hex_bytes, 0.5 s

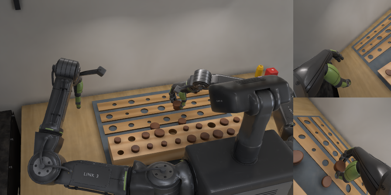R 164 924 1151, -1 100 3, -54 -3 84, 35, tips 15 22 124, 24 72 125, 6 72 125, -10 41 57, -22 42 51. L -227 754 961, -1 100 3, 17 3 -98, 71, tips 15 -4 124, 23 -89 125, 6 -90 125, -10 -40 66, -22 -39 59. Base. Camera 1035, 2 61 79, 100 -3 0

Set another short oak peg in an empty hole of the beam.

BF33D26AF7FC818694CA78008008008008008008008008008028137F27F88097EC8007FB7FE8018037E542C800800800800800800800800800800800800800800800800800800
